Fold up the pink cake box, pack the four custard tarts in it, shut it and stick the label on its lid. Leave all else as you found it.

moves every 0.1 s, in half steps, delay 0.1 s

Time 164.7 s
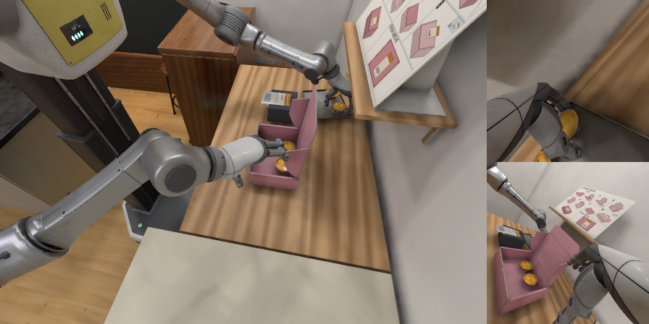C554 R507610327533593519580462546104t509490633i525613635m506613635r488613631e394589266 L596658433508599508410504543075t511495634i525403635m507403635r489403632e487589464

hold
hold
L496496501
L494496503
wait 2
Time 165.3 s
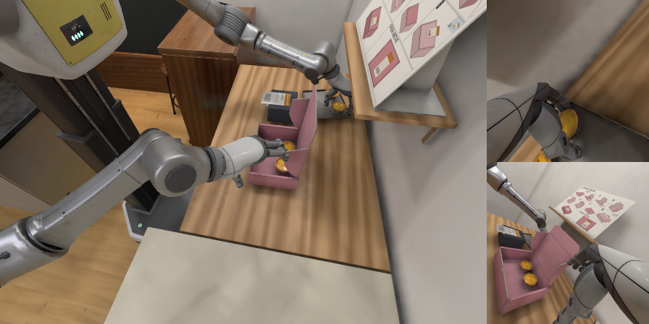C554 R507610327533593519580462546104t509490633i525613635m506613635r488613631e394589266 L595657433508599508410504543075t511495634i525403635m507403635r489403632e486589465

hold
Lt501497500i500504500m500504500r500502500
Lt501495500i500506500m500505500r500504500
Li500506500m500505500
Lt501496500i500506500m500505500r500504500
Lt501496500i500505500m500505500r500504500
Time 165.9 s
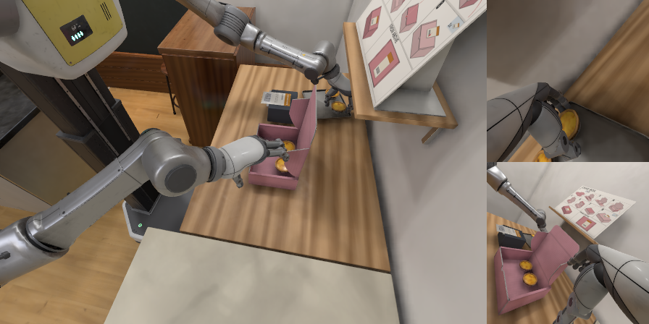C554 R507610327533593519580462546104t509490633i525613635m506613635r488613631e394589266 L595657433508599508410504543066t512490634i525409635m506408635r489406632e486589465

Lt501496500i500505500m500505500r500504500
Lt501496500i500505500m500505500r500505500
Lt500501500i500505500m500499500r500505500
Li500505500m500499500r500505500
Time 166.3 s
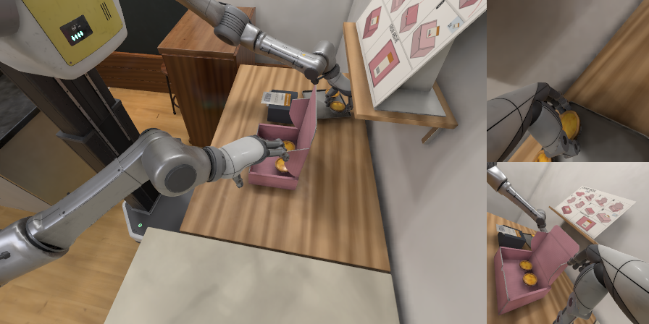C554 R507610327533593519580462546104t509490633i525613635m506613635r488613631e394589266 L595657433508599508410504543057t512488634i525415635m506413635r489412632e486589465

Lt500496500i500501500m500501500r500506500
Lt501491500m500503500
Lt501491500
L492488501t500493500i500503500m500503500r500502499
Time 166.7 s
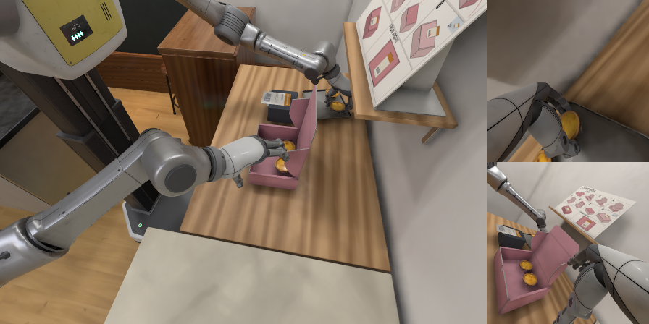C554 R507610327533593519580462546104t509490633i525613635m506613635r488613631e394589266 L595657433508599508410504543056t513486634i525416635m506413636r489419632e486589465

L482470503t500495499i499505499m500504499
L465456507499500496500t500495499
L445450510499502492500t500495499r500501500
L426450508499508492500
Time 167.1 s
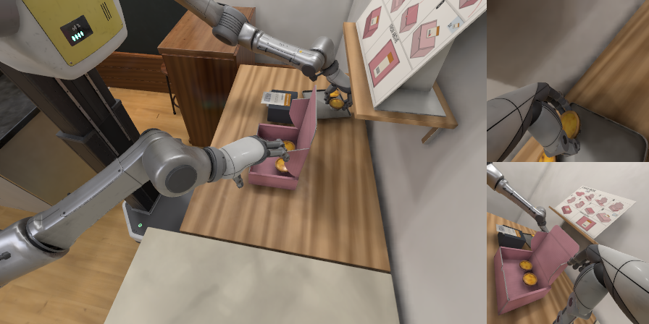C554 R507610327533593519580462546104t509490633i525613635m506613635r488613631e394589266 L591651434510599508410505543054t513486634i524417635m506414635r489420631e480594474

L416448505499516496500t500494500i500502500
L410448498500526500500
L409450494501532504500
L407454491501534506500
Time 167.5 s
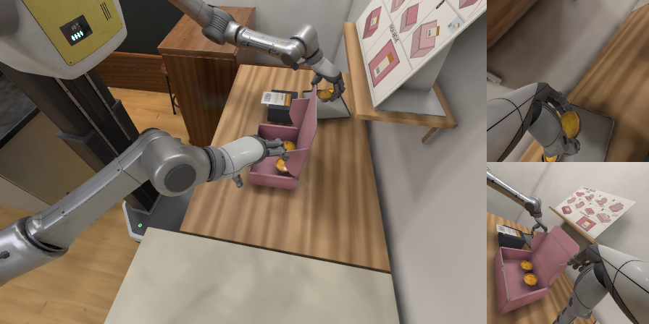C554 R507610327533593519580462546104t509490633i525613635m506613635r488613631e394589266 L576642435514599506415509552054t513485634i525417635m506414635r489421631e471597486

L404456487499534508500
L405464481499536508500
L405474471501538506500t500494500i500504500m500503500r500501500
L406486462501538506500t500494500
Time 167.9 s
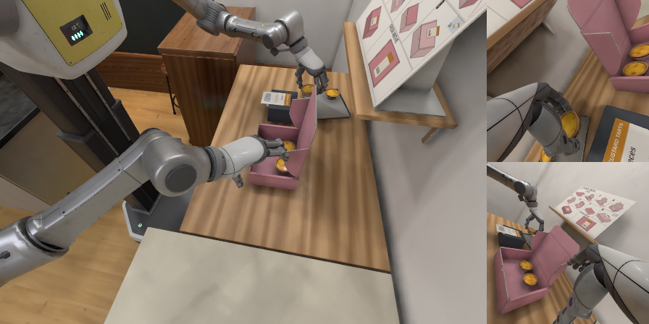C554 R507610327533593519580462546104t509490633i525613635m506613635r488613631e394589266 L555633431512599504432505573053t513485634i525417635m506414635r489421631e463594502

L407494456501538508500t499494500
L410498454501538508500t499494500
L410500452501538506500t499494499
L411500449501538506500t499494499
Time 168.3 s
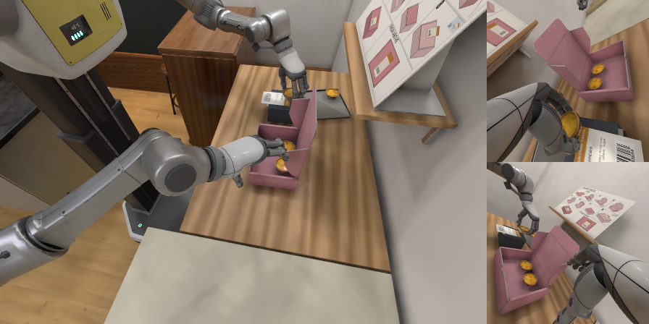C554 R507610327533593519580462546104t509490633i525613635m506613635r488613631e394589266 L536632422510600503454502589052t513485634i525418635m507415635r489422631e461593507

L416502440501538506500t499494499
L432506427501536504500t499495500
L451510413501532504500t499495500
L472512402500528502500t499495500
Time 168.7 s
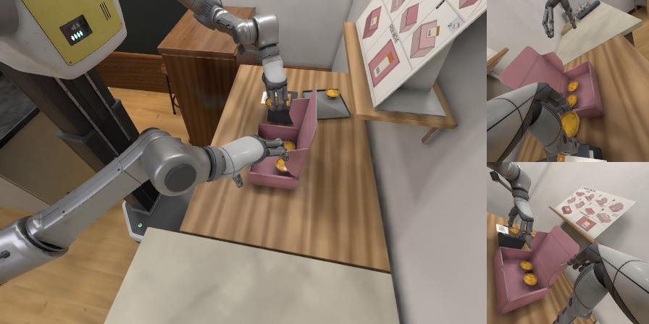C554 R507610327533593519580462546104t509490633i525613635m506613635r488613631e394589266 L522632411508600502475500597051t513484634i525418635m507415635r489422631e463593505

L483512397500524502500t499493499i500504500m500504500r500502500
L488512401498522500500t499493499
L489512406498522500500t499493499
L492508432498516500500t499494499m500503499
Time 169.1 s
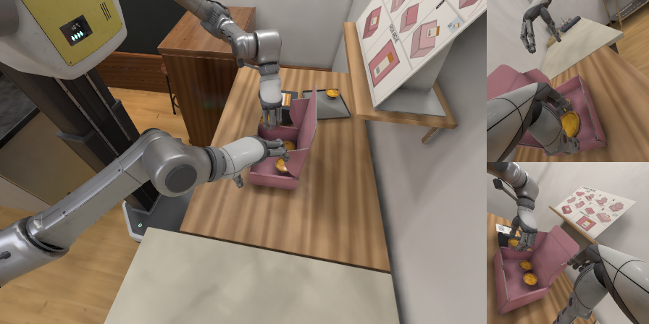C554 R507610327533593519580462546104t509490633i525613635m506613635r488613631e394589266 L518636388507600501495500600051t513484634i525419636m507416636r489423631e473595486

L494502467t499494499
Lt499494499
L499498504500500498500t499493499
Lt499493499
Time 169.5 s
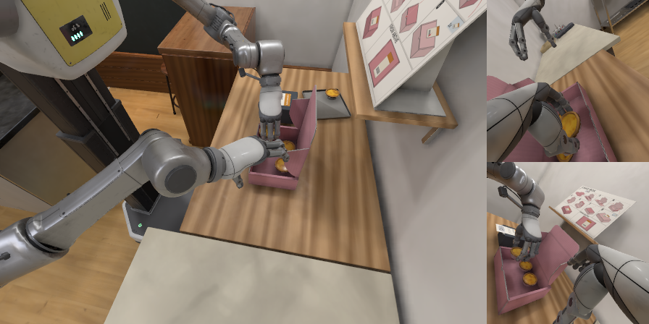C554 R507610327533593519580462546104t509490633i525613635m506613635r488613631e394589266 L517637381507600500500500600050t513484634i525419636m507416636r489423631e475596483

Lt499494499
L498512502t499494499
L499536504t499494500
L499554506t499494500
